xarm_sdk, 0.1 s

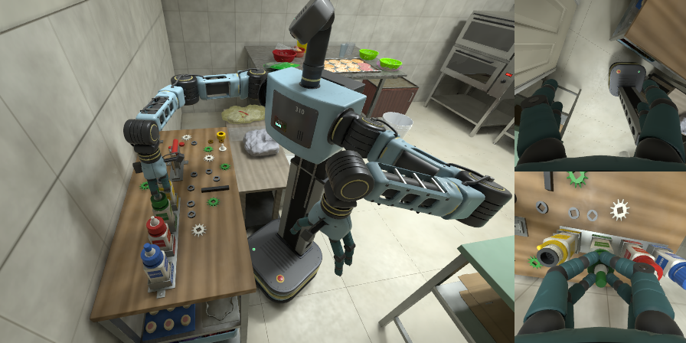R 554 -139 1056, -2 1 -100, 33 95 0, 0, tips 19 -9 129, 19 7 128, -19 15 131, -19 -13 131. L 362 341 1140, 0 0 -100, 0 -100 0, 112, tips 19 66 131, 19 -66 131, -19 -66 131, -19 66 131. Base. Camera 685 458 1628, -51 -55 -66, -76 65 5
right.set_servo_cartesian([554.2, -138.5, 1055.9, 179.8, -1.2, 161.0])
right.set_gripper_position(0)
right.move_thumb(18.7, -8.8, 129.2)
right.move_index(18.6, 7.0, 128.4)
right.move_middle(-18.6, 15.1, 131.0)
right.move_ring(-18.6, -13.0, 131.1)
left.set_servo_cartesian([361.9, 341.3, 1139.6, 180.0, 0.1, 0.0])
left.set_gripper_position(850)
left.move_thumb(18.6, 66.1, 131.0)
left.move_index(18.6, -66.1, 131.0)
left.move_middle(-18.6, -66.1, 131.0)
left.move_ring(-18.6, 66.1, 131.0)
base.move(0.0, 0.0, 0.0)

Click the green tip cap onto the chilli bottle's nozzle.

right.set_servo_cartesian([554.7, -138.2, 1051.4, 179.8, -1.2, 161.1])
right.set_gripper_position(22)
right.move_thumb(18.7, -9.8, 129.3)
right.move_index(18.6, 8.0, 128.4)
right.move_middle(-18.6, 8.1, 128.0)
right.move_ring(-18.6, -6.0, 128.1)
left.set_servo_cartesian([361.7, 341.5, 1139.6, 180.1, 0.1, 0.0])
base.move(0.0, 0.2, 0.0)
